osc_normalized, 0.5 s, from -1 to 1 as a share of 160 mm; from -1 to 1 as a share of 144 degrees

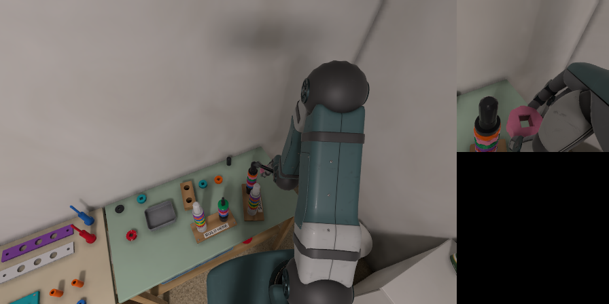R 509 -54 271, 29 33 -90, 75 -66 0, 26, tips 15 18 124, 15 74 125, 7 44 63. Base. Camera 15 164 1033, 62 -8 -78, -12 -99 0

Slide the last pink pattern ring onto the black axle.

[-0.275, 0.706, 0.055, 0.000, -0.001, 0.102, 0.79, 0.000, 0.000, 0.000, 0.000, 0.000, 0.000, 0.000, 0.000, 0.000, 0.000, 0.000, 0.000]
